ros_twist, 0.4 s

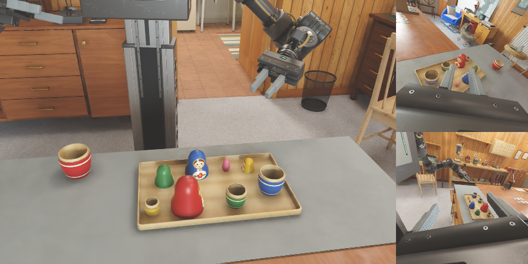R 377 -168 1109, 5 98 -17, 92 2 40, 110. L 489 378 968, 75 -57 -33, -57 -82 10, 31. Camera 1201 239 1292, -84 -2 -54, -3 100 2

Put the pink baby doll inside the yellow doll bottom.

right_twist: {linear: {x: 0.000, y: 0.000, z: 0.000}, angular: {x: 0.00, y: 0.00, z: 0.00}}
right_gripper: {position: 0.110}
left_twist: {linear: {x: 0.019, y: -0.062, z: -0.102}, angular: {x: 0.19, y: 0.32, z: 0.57}}
left_gripper: {position: 0.031}
